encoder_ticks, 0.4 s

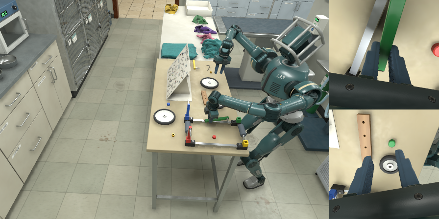R joints 134 63 -114 124 -69 87 144, 368 -246 1021, 11 5 -99, -99 -5 -11, 34. L joints 95 20 -100 69 -73 82 -139, 542 82 887, -10 -14 -99, 8 99 -14, 15. Torso joints 326. Base. Camera 1106 1031 1882, -20 -73 -66, -97 23 4
3572,2767,753,3458,1257,3042,3690,34,3128,2279,906,2832,1217,2978,470,15,326,0,0,2048

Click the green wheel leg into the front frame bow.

3562,2695,824,3459,1284,2943,3493,37,3116,2352,952,2897,1395,2948,729,0,327,0,0,2048
